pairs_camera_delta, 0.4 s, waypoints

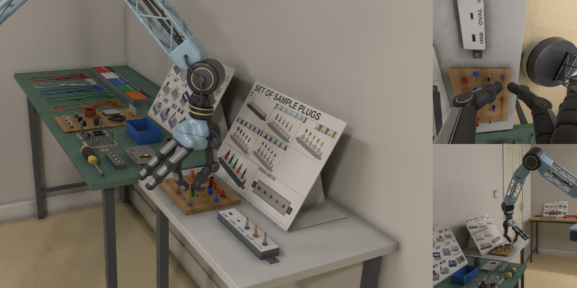R -64 98 1414, -14 94 30, -88 2 -47, 9, tips 0 -17 176, 30 124 157, 0 15 178, -30 124 157. Camera 676, 3 -93 -36

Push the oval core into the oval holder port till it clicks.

position x=-3 y=+31 z=+10 grip=+1 thumb thumb_x=+0 thumb_y=+0 thumb_z=+0 index index_x=+0 index_y=+1 index_z=+0 middle middle_x=+0 middle_y=+0 middle_z=+0 ring ring_x=+0 ring_y=+1 ring_z=+0
